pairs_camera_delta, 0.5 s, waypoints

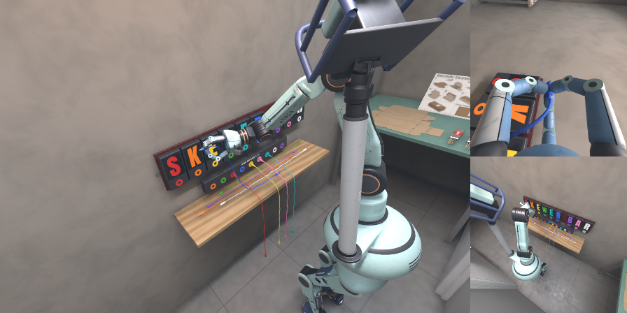R -123 -28 866, -94 32 -14, -30 -94 -16, 7, tips 0 -10 131, 10 5 131, -11 7 132. Base. Camera 1661, -10 -82 -56

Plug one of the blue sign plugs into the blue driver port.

position x=-45 y=-154 z=-99 rotation rx=-5.2 ry=-7.4 rz=+15.8 grip=-7 thumb thumb_x=+0 thumb_y=+12 thumb_z=-9 index index_x=-18 index_y=-8 index_z=-16 middle middle_x=+18 middle_y=-11 middle_z=-17 | base forward=+0 left=+0 turn_left=+0.0
